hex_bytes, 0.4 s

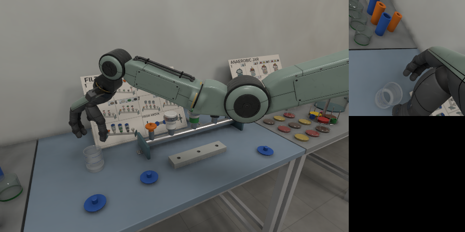R -272 338 568, 1 100 0, -92 1 38, 69, tips 19 12 149, 30 101 150, 8 101 150, -13 48 80. Camera 473, 0 43 90, 100 0 0

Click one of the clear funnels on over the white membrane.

84182F81280D7F07E0644800800800800800800800800800800800800
